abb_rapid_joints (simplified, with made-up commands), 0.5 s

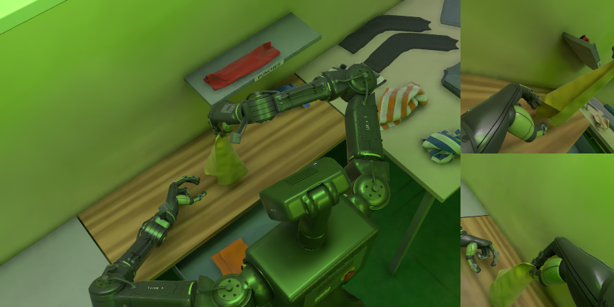R joints 107 41 -84 118 70 -74 60, 478 -68 1124, 15 5 -99, 92 37 16, 0, tips 14 36 125, 24 46 124, 8 49 127, -10 43 56, -22 41 51. L joints 77 47 -114 99 58 18 93, 474 34 914, -19 -94 -29, -98 20 -1, 35, tips 15 -22 124, 23 -72 125, 6 -72 125, -10 -40 66, -21 -39 60. Torso joints 415. Base. Camera -325 439 2433, 46 -31 -83, -62 -79 -5
T_ROB_R: MoveAbsJ [106.9,40.7,-84.2,117.6,69.8,-73.8,59.8], v10, fine, tool0;
T_ROB_R: g_MoveTo 0.0;
T_ROB_R: Set_thumb [14.4,35.6,125.5];
T_ROB_R: Set_index [23.8,46.4,124.4];
T_ROB_R: Set_middle [8.4,49.5,126.8];
T_ROB_R: Set_ring [-10.0,42.7,56.1];
T_ROB_R: Set_little [-21.5,41.3,51.0];
T_ROB_L: MoveAbsJ [76.9,47.4,-114.0,99.1,58.2,18.4,92.9], v10, fine, tool0;
T_ROB_L: g_MoveTo 35.4;
T_ROB_L: Set_thumb [15.0,-21.8,124.0];
T_ROB_L: Set_index [23.5,-72.1,125.2];
T_ROB_L: Set_middle [6.5,-72.3,124.9];
T_ROB_L: Set_ring [-10.0,-40.3,66.3];
T_ROB_L: Set_little [-21.4,-39.3,60.1];
Set_torso [415.3];
Set_base [0.0,0.0,0.0];

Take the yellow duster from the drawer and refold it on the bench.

T_ROB_R: MoveAbsJ [107.0,40.8,-84.1,117.8,69.8,-73.8,59.9], v10, fine, tool0;
T_ROB_R: Set_thumb [17.0,55.8,118.5];
T_ROB_R: Set_index [21.9,41.1,122.6];
T_ROB_R: Set_middle [5.5,39.4,121.5];
T_ROB_R: Set_ring [-10.1,43.0,56.0];
T_ROB_R: Set_little [-21.1,41.3,51.0];
T_ROB_L: MoveAbsJ [78.3,35.2,-119.5,89.8,52.4,26.0,101.7], v150, fine, tool0;
T_ROB_L: g_MoveTo 35.7;
T_ROB_L: Set_thumb [15.1,-21.5,124.0];
T_ROB_L: Set_index [23.5,-72.3,125.2];
T_ROB_L: Set_middle [6.5,-72.9,124.9];
T_ROB_L: Set_ring [-9.8,-40.3,66.5];
T_ROB_L: Set_little [-21.2,-39.3,60.2];
